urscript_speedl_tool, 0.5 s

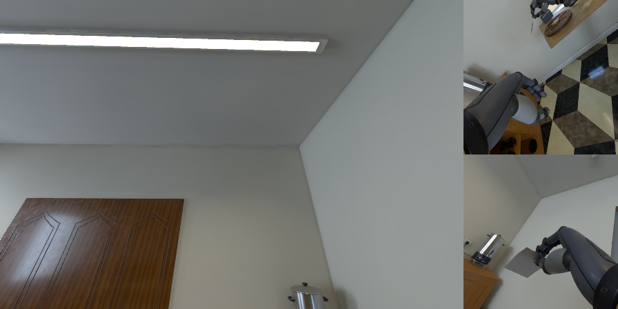R 290 506 362, 37 28 89, 11 -96 26, 0, tips 15 42 124, 23 52 125, 6 53 125, -10 43 56, -22 42 51. L -223 543 439, 13 99 10, -99 14 -9, 20, tips 15 -30 124, 24 -65 125, 6 -65 125, -10 -40 66, -21 -39 59. Base. Head 0 -29. Camera 731, 0 -48 88, 100 0 0

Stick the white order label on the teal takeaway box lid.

speedl(in_tool([0.000, 0.001, 0.001, 0.01, 0.00, 0.00]), a=5) # right
rq_move(255) # right
set_thumb([0.000, 0.000, 0.000]) # right
set_index([0.000, 0.000, 0.000]) # right
set_middle([-0.001, 0.002, 0.003]) # right
set_ring([0.000, 0.000, 0.000]) # right
set_little([0.000, 0.000, 0.000]) # right
speedl(in_tool([0.000, 0.000, 0.000, 0.00, 0.00, 0.00]), a=5) # left
rq_move(202) # left
set_thumb([0.000, 0.000, 0.000]) # left
set_index([0.000, 0.000, 0.000]) # left
set_middle([0.000, 0.000, 0.000]) # left
set_ring([0.000, 0.000, 0.000]) # left
set_little([0.000, 0.000, 0.000]) # left
set_base([-0.096, 0.000, -0.011])
set_head([0.00, 0.00])
